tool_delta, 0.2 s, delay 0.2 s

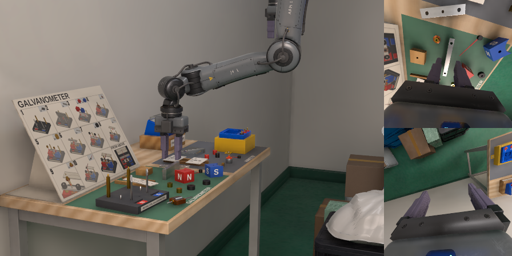R 362 25 2382, 0 100 0, -50 0 -87, 94. L -61 386 1639, 0 100 0, 94 0 -34, 32. Base. Camera 452, 0 18 98, 100 -1 0

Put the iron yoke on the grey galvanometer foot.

L500499529500499500500
